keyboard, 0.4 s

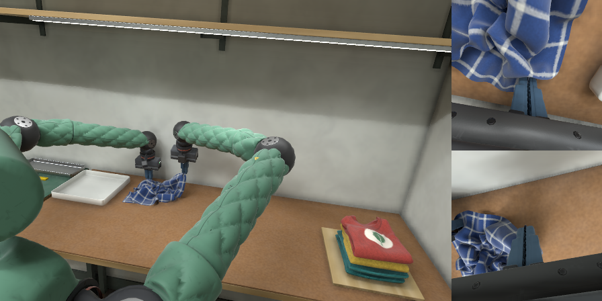R -143 570 1241, 1 96 27, 99 3 -15, 2. L -320 667 1308, 2 100 7, -99 1 15, 2. Base. Camera 680, 3 35 94, 100 -7 0

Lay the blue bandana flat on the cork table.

R> x2 L> r5 s1 i1 x1
